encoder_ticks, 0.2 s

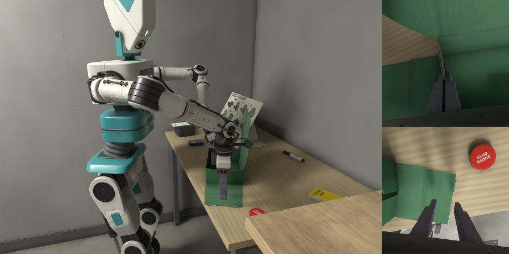R joints 97 46 -123 92 98 -59 42, 480 -263 833, 0 8 -100, -1 -100 -8, 41. L joints 91 24 -128 107 -134 56 -76, 495 116 800, 46 -1 -89, -1 -100 0, 2. Torso joints 390. Base. Camera 474 -1093 1342, -13 95 -29, 99 13 -2
3148,2573,648,3097,3165,1382,2526,41,3085,2326,593,3260,520,2686,1185,2,390,0,0,2048

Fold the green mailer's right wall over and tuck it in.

3128,2570,658,3084,3158,1384,2521,41,3061,2315,586,3237,494,2681,1198,0,390,0,0,2048
